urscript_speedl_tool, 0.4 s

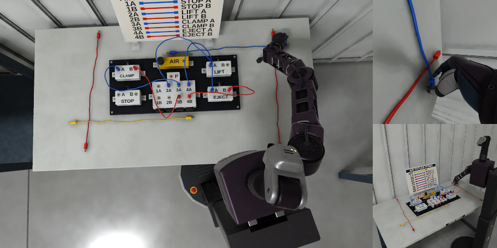R 457 1252 526, 68 73 5, -8 0 100, 14, tips 13 21 104, 13 58 105, 6 36 63, -8 34 55, -18 33 50. Base. Camera 2113, -1 99 11, 100 1 0

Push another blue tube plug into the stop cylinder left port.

speedl(in_tool([0.000, 0.000, 0.000, 0.00, 0.00, 0.00]), a=5)
rq_move(232)
set_thumb([0.000, 0.012, 0.000])
set_index([0.001, -0.011, 0.001])
set_middle([0.000, 0.000, 0.000])
set_ring([0.000, 0.000, 0.000])
set_little([0.000, 0.000, 0.000])
set_base([0.000, 0.000, 0.000])
